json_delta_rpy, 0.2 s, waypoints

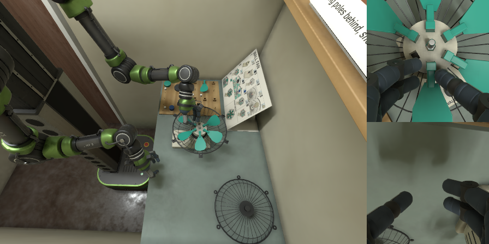R 374 -240 107, 34 7 -94, -21 98 0, 34, tips 0 -26 146, 12 25 146, -12 25 147. L 549 -31 178, 33 -22 -92, -57 -82 -1, 15, tips 0 16 145, 12 -15 146, -12 -16 147. Base. Camera 508 -451 877, -1 51 -86, 100 3 0

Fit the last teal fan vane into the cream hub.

{"right": {"position": {"x": 0.0, "y": -0.1, "z": 0.0}, "thumb": {"thumb_x": 0.0, "thumb_y": -0.2, "thumb_z": 0.0}}, "left": {"position": {"x": 18.2, "y": 40.7, "z": 21.5}, "rotation": {"roll": 1.4, "pitch": -3.3, "yaw": -2.6}, "index": {"index_x": 0.0, "index_y": -0.6, "index_z": 0.0}, "middle": {"middle_x": 0.0, "middle_y": -0.2, "middle_z": 0.0}}, "base": {"forward": 0.0, "left": -0.1, "turn_left": 0.0}}
